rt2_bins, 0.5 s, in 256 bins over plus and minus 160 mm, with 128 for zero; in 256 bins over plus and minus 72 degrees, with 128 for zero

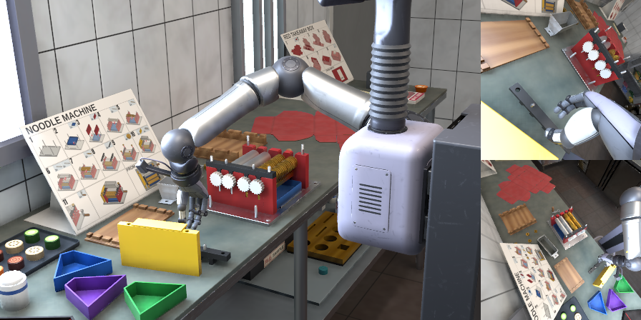R 480 41 83, -3 31 -95, 10 -94 -31, 27, tips 12 20 104, 20 59 105, 6 59 105, -8 34 55. Base. Camera -327 1066 714, 51 -79 -35, -85 -53 -3

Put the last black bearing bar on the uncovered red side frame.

0 128 128 103 128 128 128 190 128 130 128 128 127 128 128 127 128 128 128 129 128 128 128
